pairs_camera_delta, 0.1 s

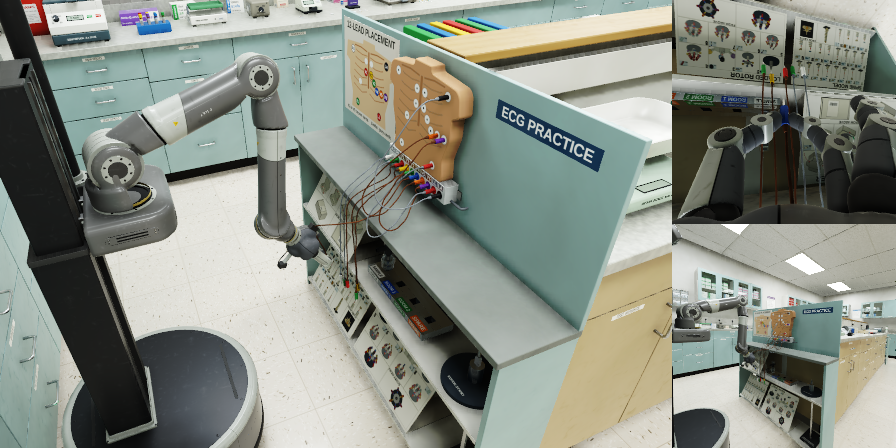R -35 106 1588, 51 40 76, -55 -53 65, 5, tips 0 -14 175, 30 95 176, 0 14 178, -30 96 176. Base. Camera 1580, -2 -83 -56

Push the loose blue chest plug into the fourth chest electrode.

position x=-5 y=-31 z=-10 rotation rx=+6.4 ry=+6.0 rz=+3.4 grip=-5 thumb thumb_x=+0 thumb_y=+26 thumb_z=-14 index index_x=+0 index_y=+0 index_z=+0 middle middle_x=+0 middle_y=-42 middle_z=-26 ring ring_x=+0 ring_y=+0 ring_z=+0 | base forward=+0 left=+0 turn_left=+0.0
